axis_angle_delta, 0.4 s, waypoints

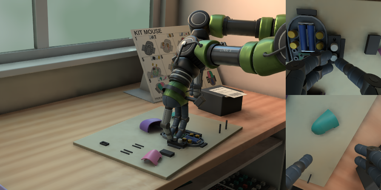R 471 -29 92, 0 0 -100, 52 -86 0, 71, tips 0 -44 146, 12 43 146, -12 43 147. L 410 195 40, 3 1 -100, 3 100 1, 3, tips 0 11 146, 12 -11 148, -12 -7 146. Base. Camera -137 1069 457, 58 -77 -29, -79 -61 3

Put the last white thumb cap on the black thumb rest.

right position: 0.0 0.0 0.0; gripper: 7.1; thumb: 0.0 0.0 0.0; index: 0.0 0.0 0.0; middle: 0.0 0.0 0.0
left position: 0.0 0.0 -0.1; gripper: 1.3; thumb: 0.0 0.5 0.0; index: 0.0 -0.5 0.0; middle: 0.0 -0.5 0.0
base: 0.0 0.0 0.0
